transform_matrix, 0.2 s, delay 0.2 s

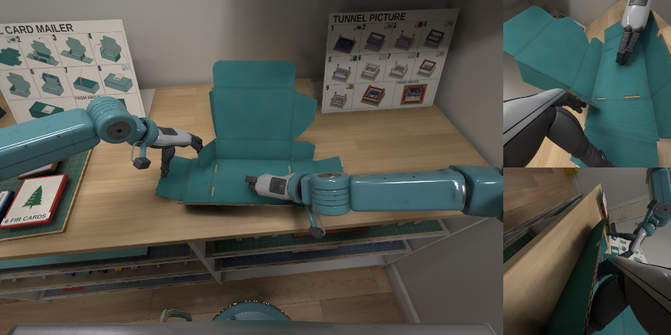R 454 -51 14, 53 -6 -85, 20 98 5, 84, tips 13 -5 123, 18 97 125, 4 92 125. L 511 188 49, -5 6 -100, -69 72 8, 96, tips 15 12 123, 21 -108 123, 4 -107 125. Base. Head 0 54. Camera 146 0 536, 58 0 -81, 0 -100 0
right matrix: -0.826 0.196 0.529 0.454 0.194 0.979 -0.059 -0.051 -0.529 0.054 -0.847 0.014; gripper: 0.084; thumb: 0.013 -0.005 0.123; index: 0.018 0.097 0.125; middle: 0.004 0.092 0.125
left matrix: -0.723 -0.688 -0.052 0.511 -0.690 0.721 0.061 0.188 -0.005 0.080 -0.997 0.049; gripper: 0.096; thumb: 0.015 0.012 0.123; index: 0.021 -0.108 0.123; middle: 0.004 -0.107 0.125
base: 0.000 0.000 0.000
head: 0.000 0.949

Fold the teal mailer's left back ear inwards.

right matrix: -0.831 0.201 0.519 0.454 0.190 0.979 -0.075 -0.052 -0.523 0.037 -0.851 0.007; gripper: 0.070; thumb: 0.015 0.001 0.124; index: 0.021 0.094 0.125
left matrix: -0.791 -0.596 0.141 0.501 -0.592 0.803 0.073 0.154 -0.157 -0.026 -0.987 0.056; index: 0.022 -0.107 0.124
